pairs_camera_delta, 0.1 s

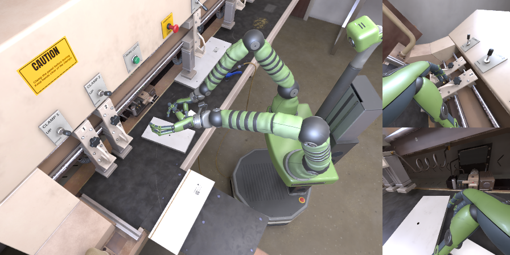R -82 -53 1514, -28 92 28, -91 -35 23, 79, tips 15 -24 142, 15 106 144, 6 34 81. L -133 -56 1101, -82 -38 43, 55 -73 41, 116, tips 15 25 142, 23 -107 144, 6 -106 144. Camera 1278, -1 -56 -83

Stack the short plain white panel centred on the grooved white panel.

R: position x=+0 y=+0 z=+0 grip=-1 thumb thumb_x=+0 thumb_y=+0 thumb_z=+0 index index_x=+0 index_y=+0 index_z=+0 middle middle_x=+0 middle_y=+0 middle_z=+0 | L: position x=+12 y=+13 z=+68 rotation rx=-3.0 ry=+5.6 rz=-4.3 grip=+1 thumb thumb_x=+0 thumb_y=+0 thumb_z=+0 index index_x=+1 index_y=-1 index_z=-1 middle middle_x=+0 middle_y=-1 middle_z=+0
